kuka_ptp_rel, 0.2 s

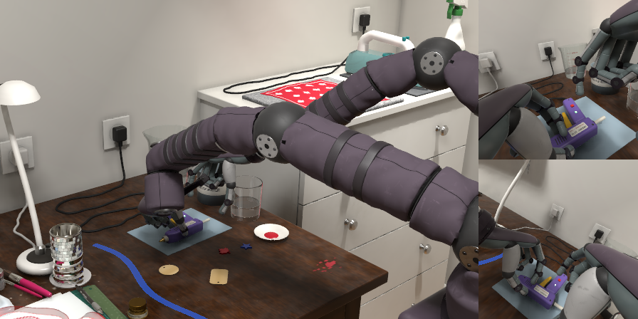R joints -23 68 -7 71 -31 -3 35, 798 106 91, 11 34 -93, 94 25 21, 51, tips 15 -4 139, 15 88 141, 6 35 80, -9 32 70, -22 32 63. L joints 7 69 -6 49 56 27 -55, 829 166 33, 14 -50 -86, -98 6 -19, 16, tips 15 -16 140, 20 -41 131, 3 -53 140, -8 -23 76, -22 -25 70. Torso joints 508. Camera -342 1025 765, 70 -62 -36, -66 -75 3

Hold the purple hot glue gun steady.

R: PTP_REL {A1 -0.04, A2 1.14, A3 0.10, A4 -1.43, A5 -0.09, A6 0.34, A7 0.20}
R: GRIP(50.4)
L: PTP_REL {A1 0.40, A2 -0.15, A3 -0.03, A4 -0.12, A5 -0.14, A6 0.44, A7 -0.05}
L: GRIP(0.3)
L: SET_thumb({thumb_x -0.5, thumb_y -1.0, thumb_z 0.4})
L: SET_index({index_x 0.0, index_y 1.0, index_z 0.7})
